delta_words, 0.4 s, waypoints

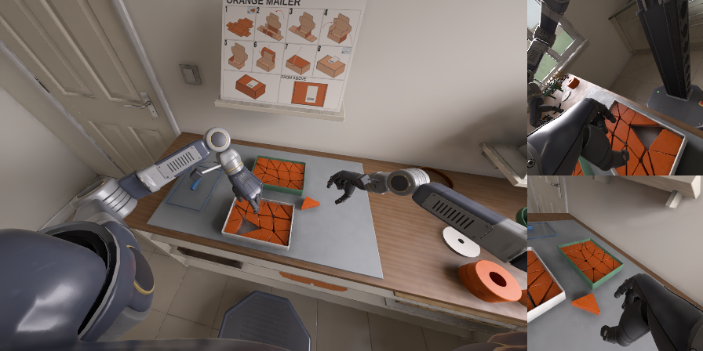R 260 543 369, -34 94 -7, -19 1 98, 36, tips 15 11 125, 15 82 125, 7 44 75, -10 40 66, -22 39 60. L -54 516 302, 0 100 0, -76 0 65, 35, tips 15 -12 125, 15 -81 125, 7 -44 74, -10 -40 66, -21 -39 59. Base. Head 13 50. Camera 669, 0 77 64, 100 0 0

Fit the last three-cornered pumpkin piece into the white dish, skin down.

R left 70 down 46 away 21 tipnear 1 ccw 4 tipleft 6 close 1t500500500i500500500m500500500r500500500l500500500 L left 49 up 22 away 9 ccw 22t500500500i500500500m500500500r500500500l500500500 B500500500
